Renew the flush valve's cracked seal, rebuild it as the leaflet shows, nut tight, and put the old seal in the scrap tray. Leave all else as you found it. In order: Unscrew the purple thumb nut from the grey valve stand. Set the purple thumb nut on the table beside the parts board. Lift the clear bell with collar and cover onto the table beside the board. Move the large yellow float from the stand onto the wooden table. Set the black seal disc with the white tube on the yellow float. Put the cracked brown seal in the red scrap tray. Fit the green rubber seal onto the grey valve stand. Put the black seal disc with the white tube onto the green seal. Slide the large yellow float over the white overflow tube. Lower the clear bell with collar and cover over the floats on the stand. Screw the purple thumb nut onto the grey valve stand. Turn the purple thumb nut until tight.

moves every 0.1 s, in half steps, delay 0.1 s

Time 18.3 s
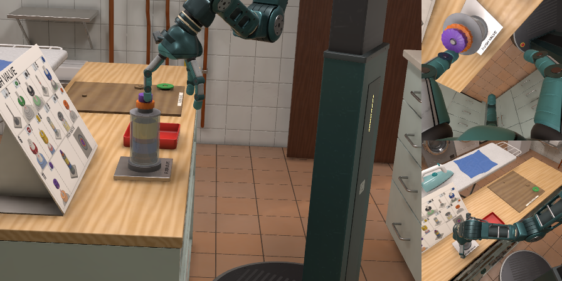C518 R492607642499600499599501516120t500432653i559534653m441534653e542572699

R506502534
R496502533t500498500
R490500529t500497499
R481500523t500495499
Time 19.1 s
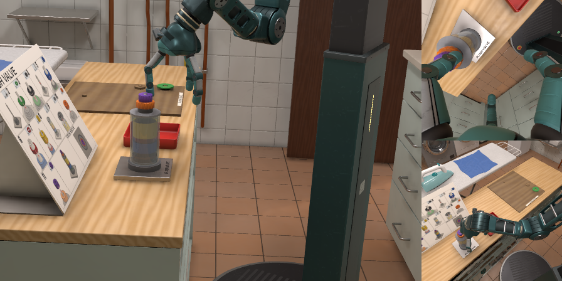C518 R490607652500600500599500516117t500436653i559534653m441534653e542575705

R475498478t500492499
R483498468
R492500467500498500500
R499500479
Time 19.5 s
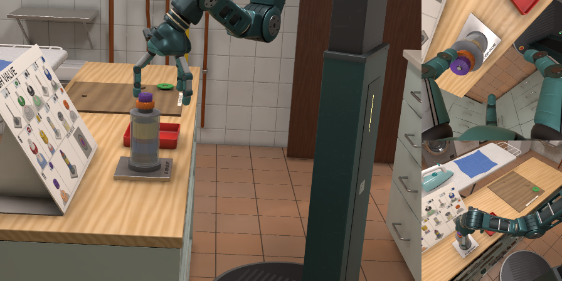C518 R484607649500600500599500515123t500427652i559534653m441534653e539573701

Rt500502500
Rt500503500
Rt500504500
R501500497t500504501
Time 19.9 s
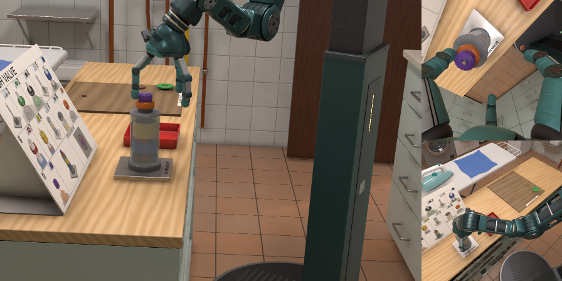C518 R484607646500600500599500516123t500427652i559534653m441534653e538572699

R507500489t500505501
R514498480t500505501
R522498478t500506501
R526500482t500507501
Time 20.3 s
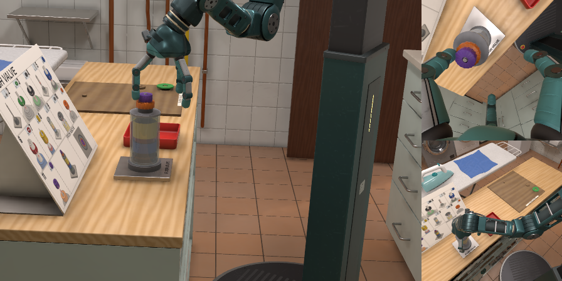C518 R485607644500600500599500516122t500428652i559534653m441534653e538571698

R531500493
R533500504t500508501
R530500515
R524500525t500506501
